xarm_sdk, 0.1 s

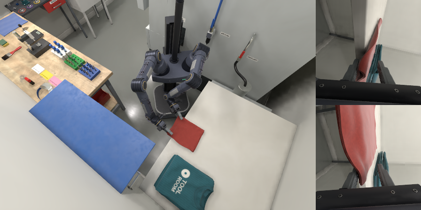R 651 -142 878, 73 65 -22, 15 16 97, 43. L 535 -38 876, 93 32 -19, 15 16 98, 43. Base. Camera 923 -243 2055, -42 2 -91, 13 99 -3
right.set_servo_cartesian([651.1, -142.5, 877.7, 102.8, 1.1, 132.0])
right.set_gripper_position(331)
left.set_servo_cartesian([535.3, -37.5, 875.8, 101.2, 6.0, 110.3])
left.set_gripper_position(331)
base.move(0.0, 0.0, 0.0)

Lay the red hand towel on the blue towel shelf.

right.set_servo_cartesian([651.2, -142.5, 877.7, 102.8, 1.1, 131.9])
left.set_servo_cartesian([535.3, -37.5, 875.7, 101.4, 6.2, 110.4])
